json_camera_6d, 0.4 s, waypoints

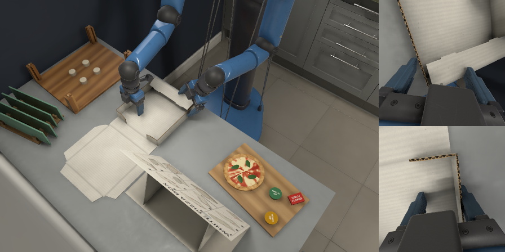R -238 -79 1376, -6 57 82, -77 -55 33, 65. L -12 -96 1344, -46 37 81, -38 -90 20, 94. Base. Camera 1109, -1 -56 -83
{"right": {"position": [-0.238, -0.079, 1.376], "rotation": [-0.641, 0.611, -0.466, -0.766, -0.553, 0.328], "gripper": 0.065}, "left": {"position": [-0.012, -0.096, 1.344], "rotation": [-0.802, 0.217, -0.557, -0.381, -0.904, 0.196], "gripper": 0.094}, "base": [0.000, 0.000, 0.000]}

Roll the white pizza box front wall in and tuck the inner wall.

{"right": {"position": [-0.237, -0.075, 1.386], "rotation": [-0.640, 0.614, -0.461, -0.765, -0.562, 0.314], "gripper": 0.066}, "left": {"position": [-0.017, -0.090, 1.349], "rotation": [-0.796, 0.242, -0.555, -0.412, -0.888, 0.203], "gripper": 0.094}, "base": [0.000, 0.000, 0.000]}
